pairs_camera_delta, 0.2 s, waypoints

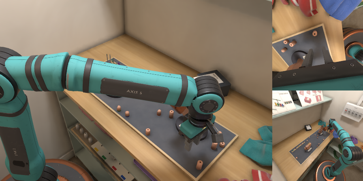R 188 179 788, 0 75 66, -79 40 -46, 31. Camera 1604, 0 -75 -66

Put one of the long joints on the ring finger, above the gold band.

position x=+28 y=+41 z=-13 rotation rx=-0.5 ry=+0.6 rz=+0.0
